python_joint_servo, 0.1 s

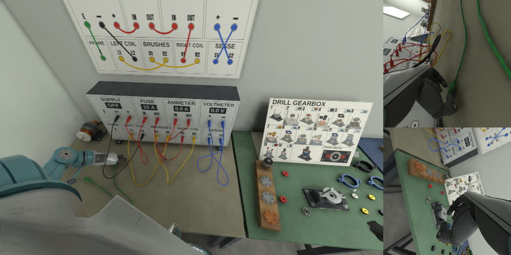R joints -8 30 25 129 52 -83 -51, 376 -371 163, 30 -26 -92, 66 75 0, 11, tips 18 28 106, 17 66 108, 6 43 74. L joints -30 29 40 91 86 -58 -116, 268 541 7, 43 31 -85, -59 81 0, 12, tips 18 -28 106, 17 -66 108, 6 -44 74. Torso joints 407. Base. Head 29 46. Camera 109 38 625, 61 33 -72, 48 -88 0
right.servo_j([-0.142, 0.516, 0.436, 2.259, 0.914, -1.447, -0.898])
right.gripper.move(0.011)
right.move_thumb(0.018, 0.028, 0.106)
right.move_index(0.017, 0.066, 0.108)
right.move_middle(0.006, 0.043, 0.074)
left.servo_j([-0.519, 0.502, 0.706, 1.587, 1.505, -1.010, -2.021])
left.gripper.move(0.012)
left.move_thumb(0.018, -0.028, 0.106)
left.move_index(0.017, -0.066, 0.108)
left.move_middle(0.006, -0.044, 0.074)
torso.move(0.407)
base.move(0.000, 0.000, 0.000)
head.move(0.499, 0.798)

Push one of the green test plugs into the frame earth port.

right.move_thumb(0.018, 0.028, 0.107)
right.move_index(0.017, 0.066, 0.107)
right.move_middle(0.006, 0.043, 0.073)
left.servo_j([-0.535, 0.479, 0.710, 1.596, 1.511, -1.006, -2.040])
left.move_index(0.017, -0.066, 0.107)
left.move_middle(0.007, -0.044, 0.074)
